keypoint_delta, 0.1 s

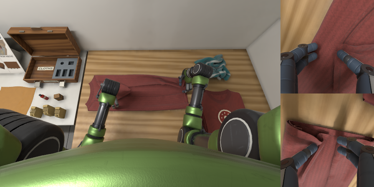R 293 793 367, 0 98 -22, 36 -20 -91, 40, tips 0 -29 145, 12 28 146, -12 28 146. L -173 788 255, 0 96 -28, -43 25 87, 40, tips 0 29 145, 12 -28 146, -12 -28 147. Base. Head 0 68. Camera 827, 0 93 37, 100 0 0

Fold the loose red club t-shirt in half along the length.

R502484483498499504503506515t500500500i500501500m500500500 L499484478499499508500506516t500500500i500500500m500499499 B500500500
